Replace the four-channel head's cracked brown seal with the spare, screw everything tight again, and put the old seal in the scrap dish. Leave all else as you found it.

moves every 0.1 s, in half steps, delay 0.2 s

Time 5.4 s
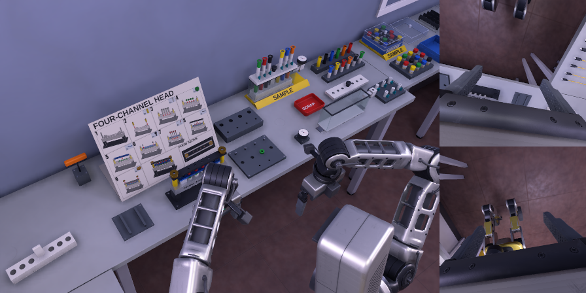C550 R576742403500600500581500559110e646703410 L507737379500600500420500441110e494695309

hold
R500498500 L500498500
R500490500e500490500 L500490500e500490500
R500480500e500478500 L500480500e500478500
R500470500e500468500 L500470500e500468500
R500462500e500462500 L500462500e500462500
R500454500e499458498 L500454500e501458502
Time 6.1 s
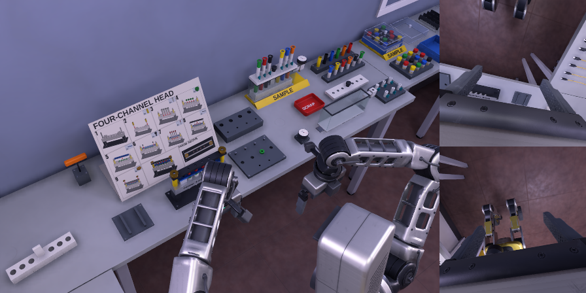C550 R576739403500600500581500559110e646701410 L507735379500600500420500441110e494693309

R500448500e499458498 L500448500e501458502
R500454500e499458498 L500454500e501460502
R500462500e500460500 L500460500e500460500
R500462500e500460500 L500462500e500460500
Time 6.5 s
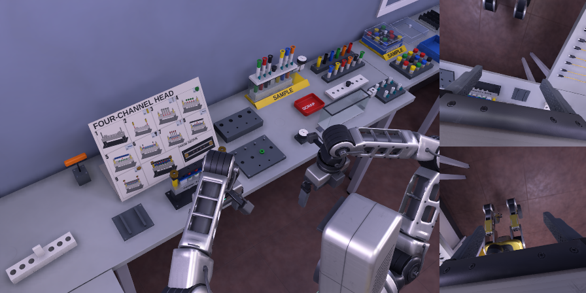C550 R576729403500600500581500559110e646692410 L507725379500600500420500441110e494684310

R500460500e498460501 L500460500e500460500
R500458500e498460501 L500458500e500460500
R500460500e500460500 L500460500e500460500
R500460500e500460500 L500462500e500460500
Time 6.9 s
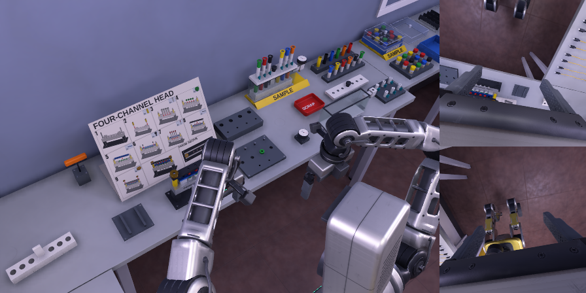C550 R576719403500600500580500559110e646681410 L507715379500600500420500441110e494673310

R500462500e500460500 L500462500e500460500
R500460500e500460500 L500460500e500460500
R500462500e500460500 L500462500e500460500
R500460500e500460500 L500460500e500460500
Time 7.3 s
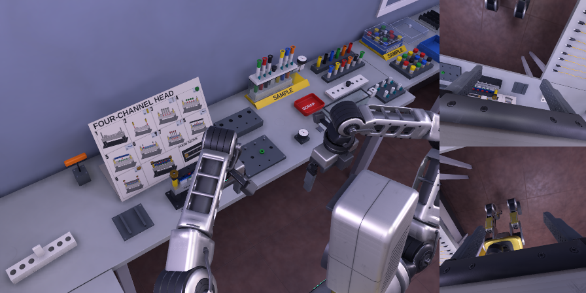C550 R576710403500600500581500559110e646672410 L507706379500600500420500441110e494664310

R500460500e500460500 L500460500e500460500
R500460500e500460500 L500460500e500460500
R500462500e500460500 L500462500e500460500
R500462500e500460500 L500462500e500460500
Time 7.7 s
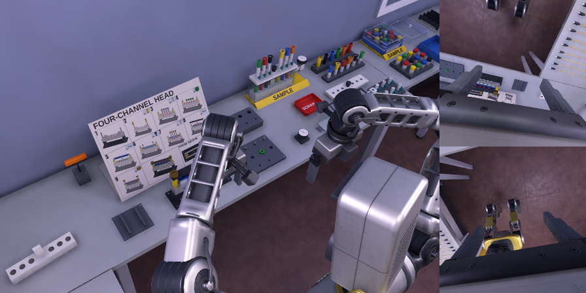C550 R576701403500600500581500559110e646663410 L507697379500600500420500441110e494655310

R500460500e500460500 L500460500e500460500
R500460500e500460500 L500460500e500460500
R500460500e500460500 L500460500e500460500
R500466500e501462502 L500466500e497462500
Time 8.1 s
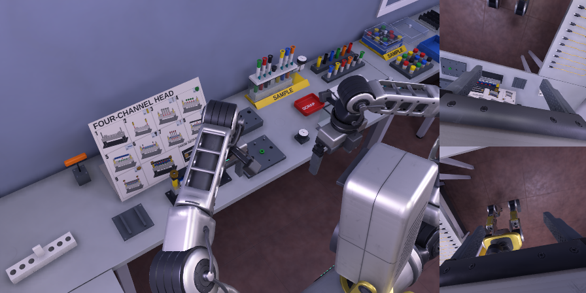C550 R576692403500600500581500559110e646654410 L507688379500600500420500441110e494646310

R500474500e503464503 L500474500e496462498
R500484500e501476502 L500484500e497474500
L500492500
R500498500
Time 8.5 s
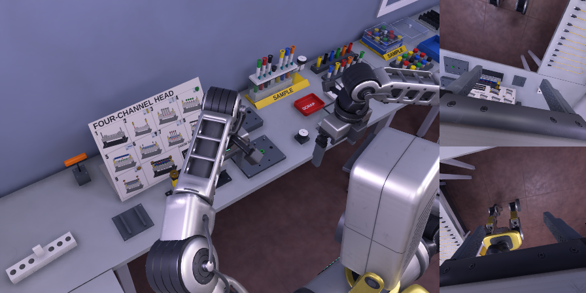C550 R576686403500600500580500559110e646648410 L507682379500600500420500441110e494640309

hold
hold
hold
hold
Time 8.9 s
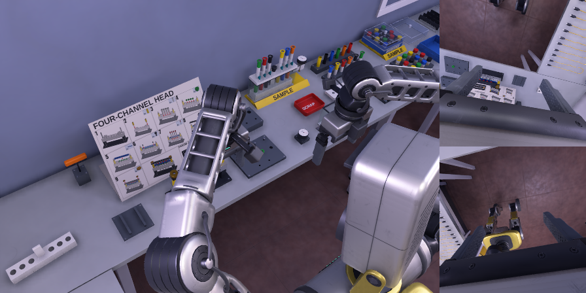C550 R576685403500600500581500559110e646647410 L507681379500600500420500441110e494639309

L505502503500502497500
L513506510504502492500
L523508515507504487500e496502501
L533510519509506482500e497502500
L543512525511506478500e495504504
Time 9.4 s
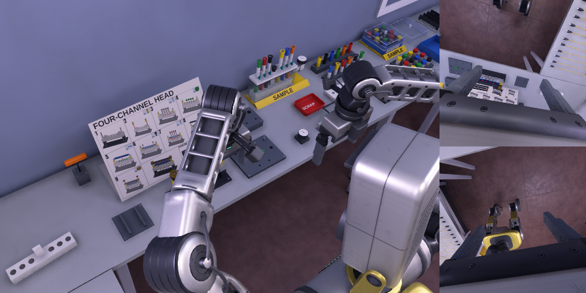C550 R576685403500600500581500559110e646647410 L509682381504600502419504442110e493639310

L552512530513506472500e491508505
L559510535517506466500e488510504
L566504537518504462500e488510504
L571498540520500458500e487512506
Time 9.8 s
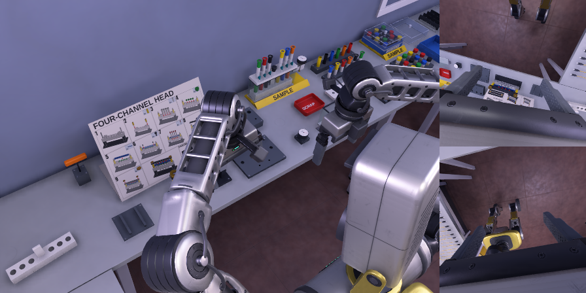C550 R576685403500600500581500559110e646647410 L520684386523597510419525447110e492640311

L573490544522498454500e484514505
L572480548524494450500e484516505
L567472551521488447500e484516505
L559466555520480445500e482518507
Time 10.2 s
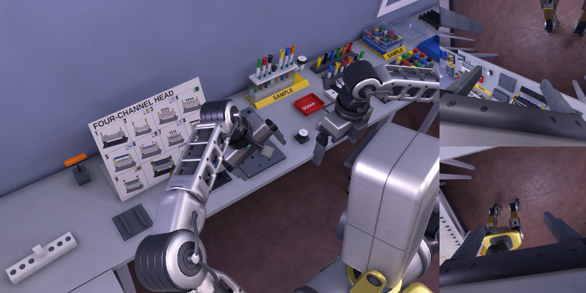C550 R576685403500600500581500559110e646647410 L536683395553581524433557453110e490643312

L545462559519474444500e479520506
L527458563517468445500e479520506
L507462566511460447500e482522507
L489472566506454449500e482524507
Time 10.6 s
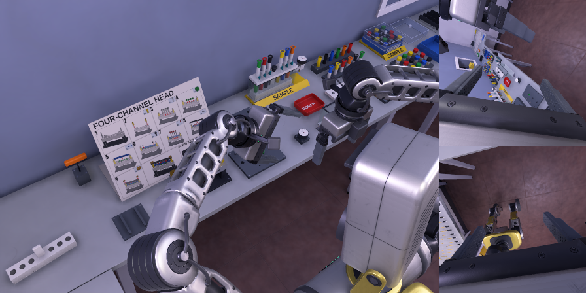C550 R576685403500600500580500559110e646647410 L548676408575549544471584455110e486646314

L470484565500450452500e479524506
L453500563494446454500e481524508
L440522556487442459500e482524507
L431544545477442465500
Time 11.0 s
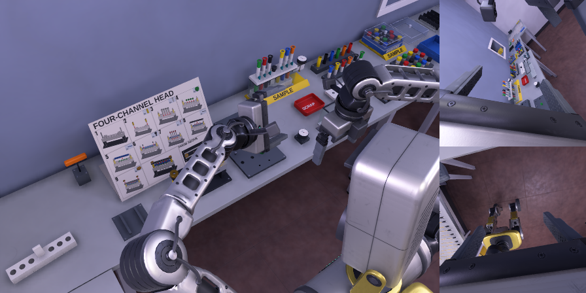C550 R576685403500600500580500559110e646647410 L544670422567521571520587455110e482651316

L430564531469444468500
L433582515463444473500e483526508
L438600496455448479500e485526507
L446614477448454483500e487524506
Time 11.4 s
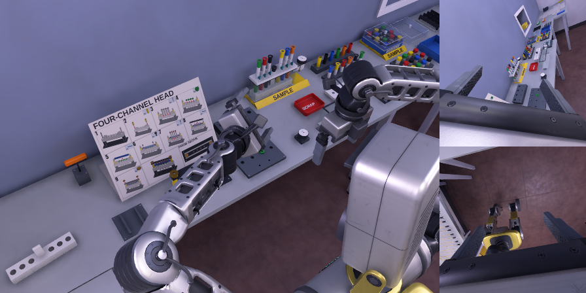C550 R576685403500600500581500559110e646647410 L530682431537523590560568458110e478656317

L458618457446458487500e488522507
L468618438444464491500e489520506
L477614424441470494500e491520505
L485606412439476495500e491518505
